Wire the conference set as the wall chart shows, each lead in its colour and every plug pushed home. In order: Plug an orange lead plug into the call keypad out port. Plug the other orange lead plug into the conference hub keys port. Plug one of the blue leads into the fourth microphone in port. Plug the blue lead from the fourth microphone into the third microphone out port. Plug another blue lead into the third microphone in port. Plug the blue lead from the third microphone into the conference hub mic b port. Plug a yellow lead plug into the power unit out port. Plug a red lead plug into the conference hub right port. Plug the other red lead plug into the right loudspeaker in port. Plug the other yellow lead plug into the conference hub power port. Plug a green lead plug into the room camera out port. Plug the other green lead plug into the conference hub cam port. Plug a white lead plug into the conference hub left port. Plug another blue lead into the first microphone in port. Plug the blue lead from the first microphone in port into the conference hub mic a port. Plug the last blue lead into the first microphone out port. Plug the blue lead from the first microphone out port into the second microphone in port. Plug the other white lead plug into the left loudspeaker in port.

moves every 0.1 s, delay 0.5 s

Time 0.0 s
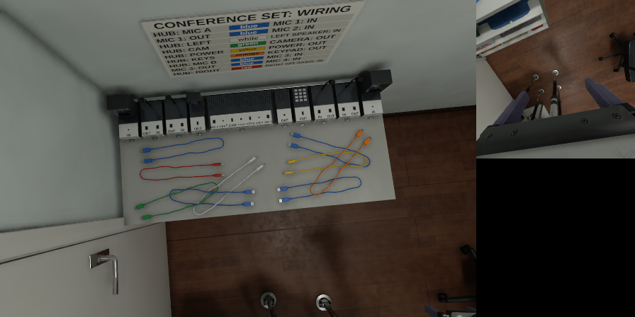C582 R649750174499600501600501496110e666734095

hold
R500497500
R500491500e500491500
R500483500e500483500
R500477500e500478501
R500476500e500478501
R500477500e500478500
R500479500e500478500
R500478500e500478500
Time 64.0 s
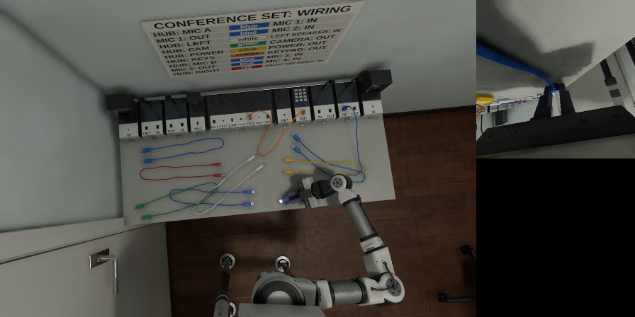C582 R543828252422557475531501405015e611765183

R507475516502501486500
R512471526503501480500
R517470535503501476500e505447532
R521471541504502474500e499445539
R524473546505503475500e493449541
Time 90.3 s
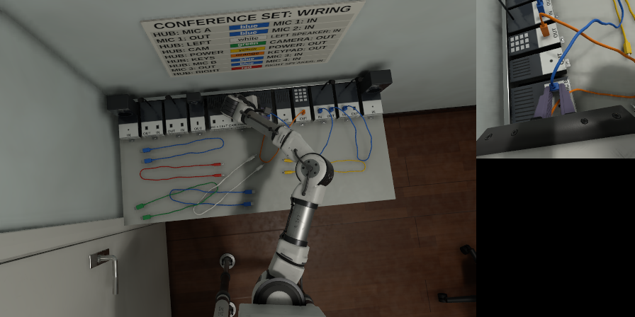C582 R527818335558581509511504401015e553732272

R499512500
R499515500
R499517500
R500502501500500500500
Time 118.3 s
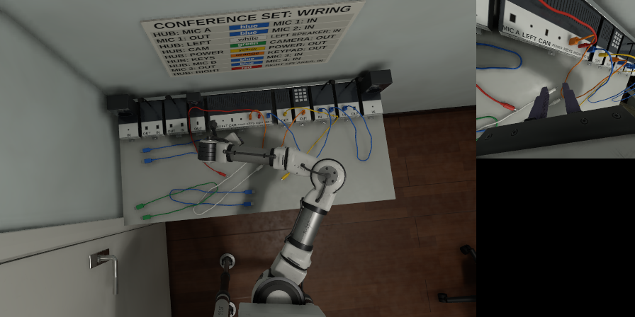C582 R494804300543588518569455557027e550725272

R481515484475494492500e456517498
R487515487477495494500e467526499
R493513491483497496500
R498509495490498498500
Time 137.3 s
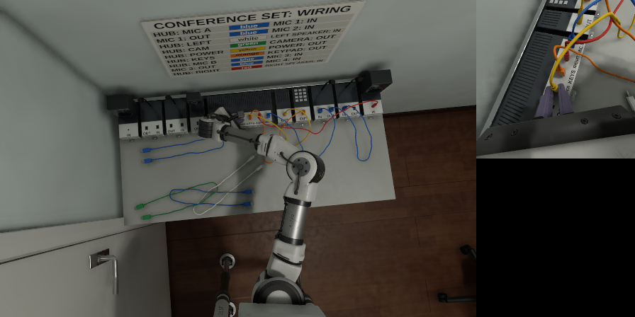C582 R501817332546581536559502419012e546729274

R500513500
R501512500
R501514500
R501516500e499506501
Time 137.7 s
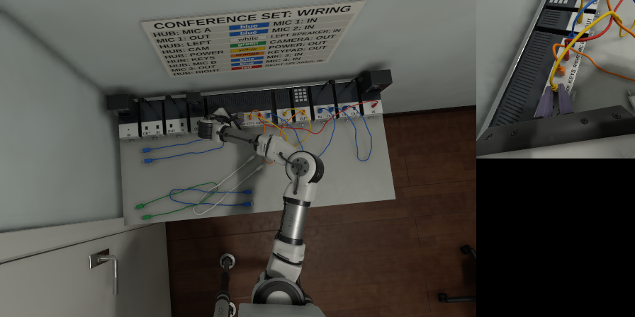C582 R501818332547580536559502419012e546730274

R500502501499500500500e500500500
R500502500499500501500
R500501500499500502500
hold
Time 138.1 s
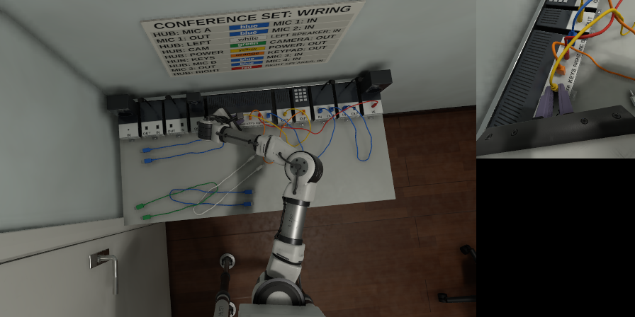C582 R500819332548580537559502419012e545731274

hold
hold
R500502500499500501513
hold
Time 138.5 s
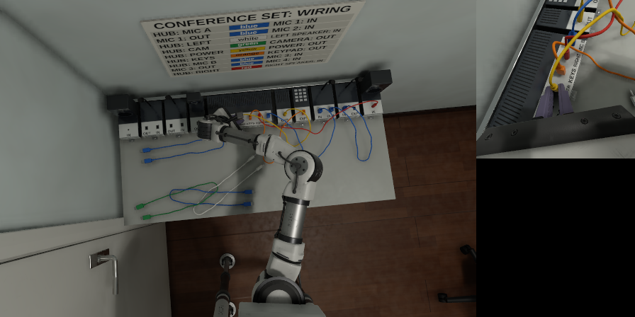C582 R501819332547580536559502419012e546731274

R500502499
hold
R500499500
R499496499
R496493497
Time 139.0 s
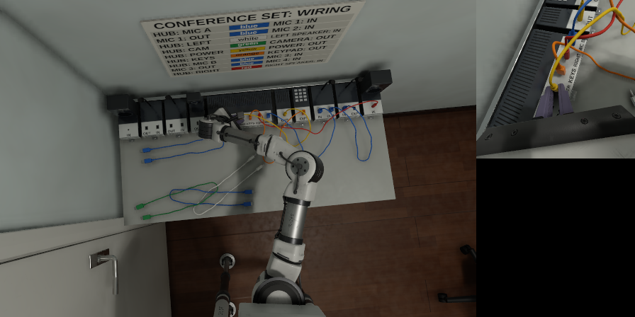C582 R501820332547581536559502419021e546731274

R492485493
R489477488
R489469483e499480497
R489466480498500501500e500477496
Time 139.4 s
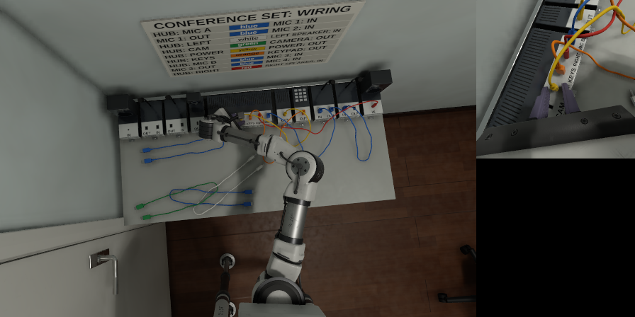C582 R501820332546581536559502419025e546731274

R489469480493501503500
R490477481486502506500
R489489481480503509500
R488496481475505511507
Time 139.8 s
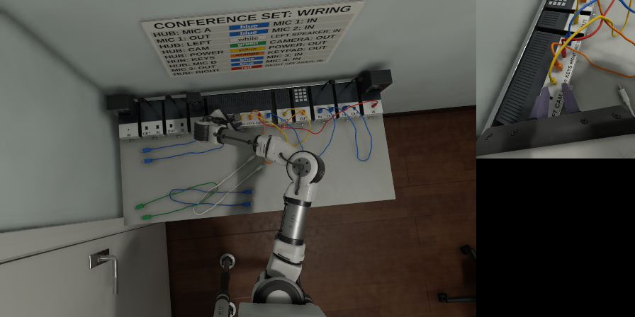C582 R496810327546581536559502419025e546725273

R485499478473506512500e500516503
R481500475474508512500e494518505
R476502469475509511500e493521505
R472503464475511511500
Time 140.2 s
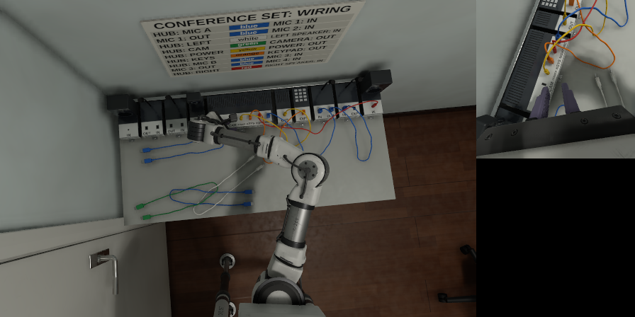C582 R492800319541588523557495418025e548721272

R466504459476513511500
R462506455478514512500
R460508451482515511500e503528500
R458508450486516511500
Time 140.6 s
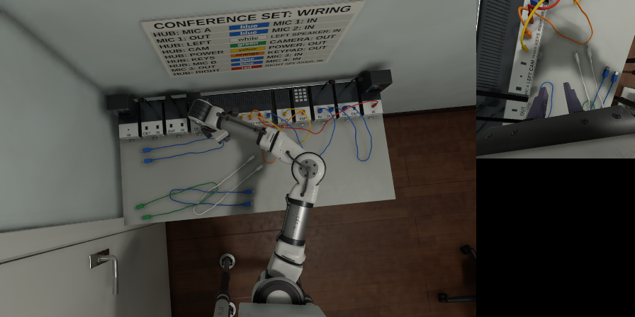C582 R483800307523595479551470419032e547730273

R457509450490516511500
R457510450494516511500
R457512451499515512500e512522494
R458513452503515513500e512517494
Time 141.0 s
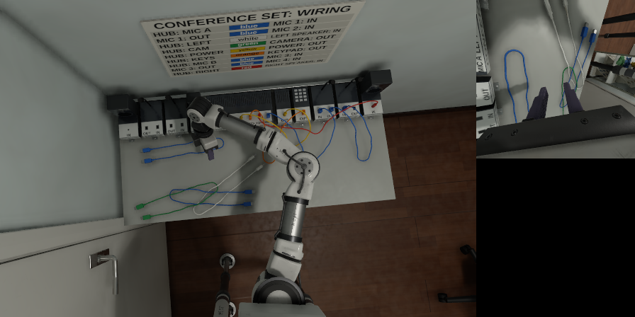C582 R467802288499585447541452422032e547742274

R459514453508514515500
R461514457511513516500
R473509470509509513500
R486505484506505509500
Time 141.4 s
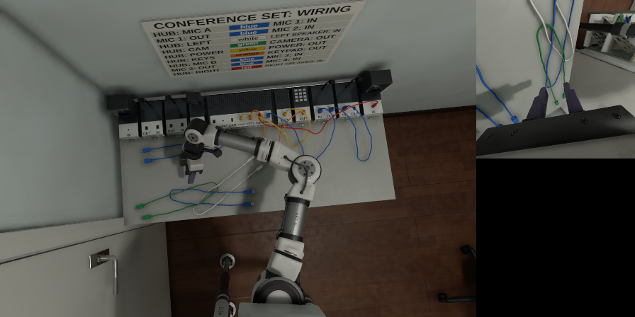C582 R450806269476578442532450420032e550751273

R492504492505503506500
R492504492505502505500e500499500
R490504488505501505500e492468508
R491504489504502505500e480428514
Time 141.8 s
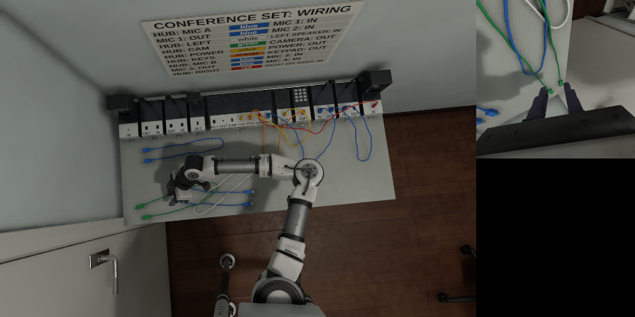C582 R432811249449575459525467409032e553759271

R492505488504502505500e464405511
R493504490504502505500e447402501
R492505493505502505500
R490504494507503508500e416417475
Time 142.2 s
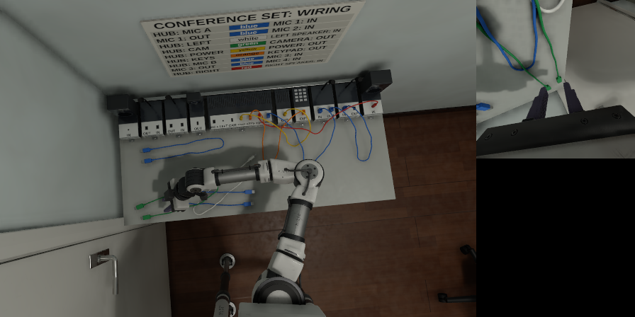C582 R429812245442573465524474406032e554759270

R488503493509503510500e421442471
R488503494510503510500e441473478
R491506495508502507500e466495491
R494506496505501504500e484505499
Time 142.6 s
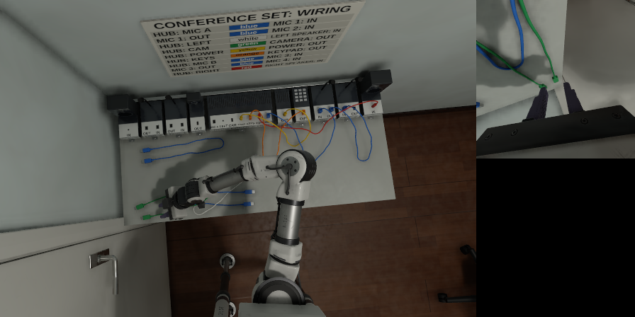C582 R426815241436571471523481404032e539723274

R497504497502500502500e494505501
Re498502500
hold
hold
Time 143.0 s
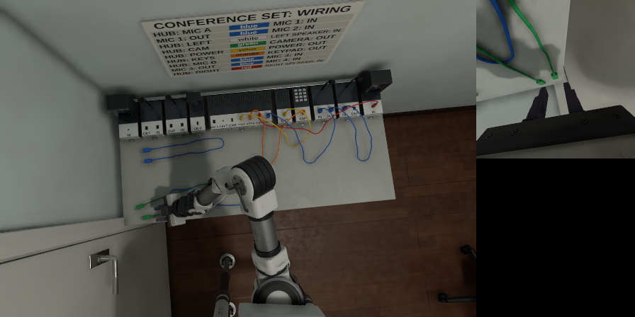C582 R421817237426565483520498402032e505699264

hold
R500500500500500500492
hold
hold
hold
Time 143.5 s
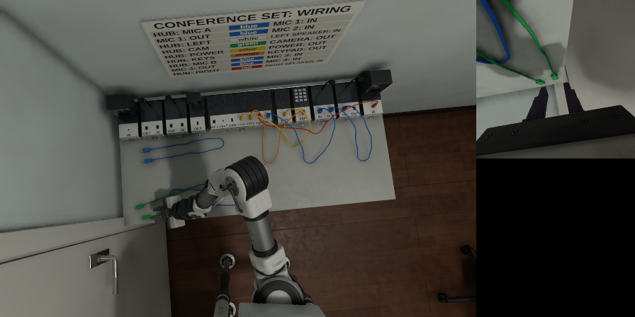C582 R420818237424564484520500402032e504700265

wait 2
R497501499
R490502498e498507503
R483504497e496512505
R476506496500500499500e491516505
R476510495e489519505
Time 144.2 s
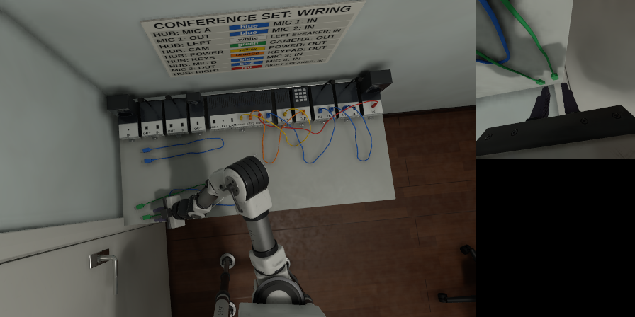C582 R420818237424564484520500402024e504700265

R482515497e491523507
R490516499e495522507
R496512499e499517506
R499507499e501511504
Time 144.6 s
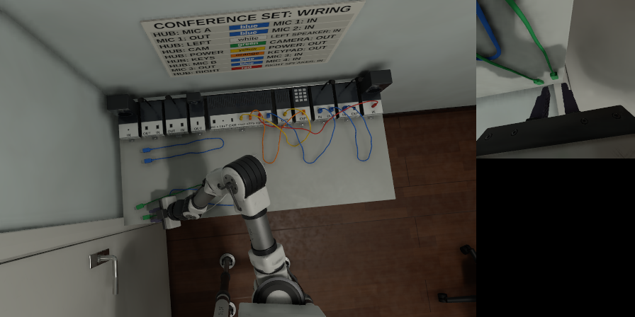C582 R415819236425564484520500402024e502703266

R500503501
hold
R500500500
hold
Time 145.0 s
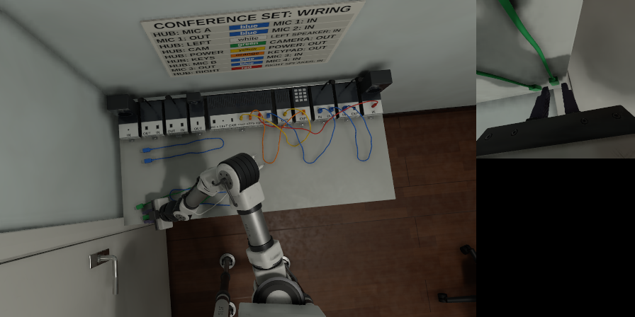C582 R408825235425564484521500402024e499712268

R500500500
R500501500
R500502500
R500502500
R500502500
hold
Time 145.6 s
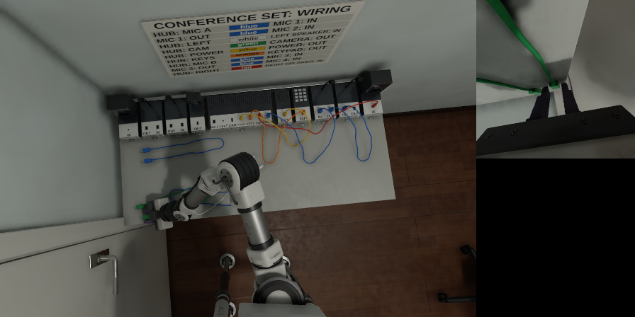C582 R408827234425564484520500402024e499715270

R500502500
hold
R500502500
hold
